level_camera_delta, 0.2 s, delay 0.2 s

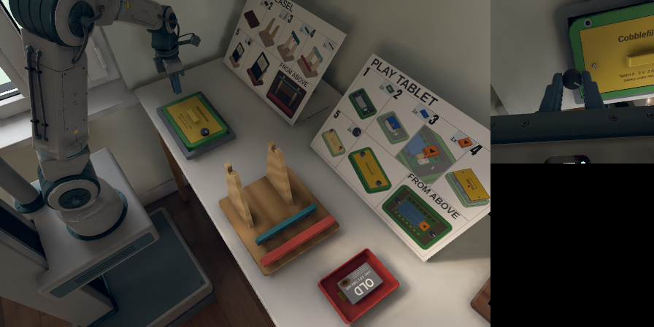R -233 637 787, 0 100 0, 45 0 -89, 24. Camera 1473, -1 80 60, 100 2 0

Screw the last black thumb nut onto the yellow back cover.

R517501471500427500476
